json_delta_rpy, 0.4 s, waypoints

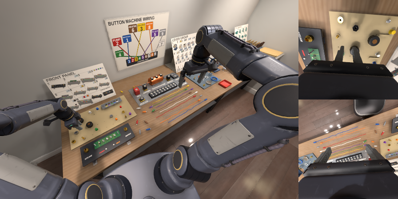R 381 -366 355, 0 0 -100, 0 100 0, 110. L 467 316 99, 0 0 -100, 97 24 0, 26. Base. Camera 46 -24 705, 62 -20 -75, -31 -95 0

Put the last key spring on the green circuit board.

{"right": {"position": {"x": 0.0, "y": 0.1, "z": 0.1}}, "left": {"position": {"x": 106.5, "y": 111.9, "z": -14.3}, "rotation": {"roll": 0.2, "pitch": -0.3, "yaw": 0.0}}}
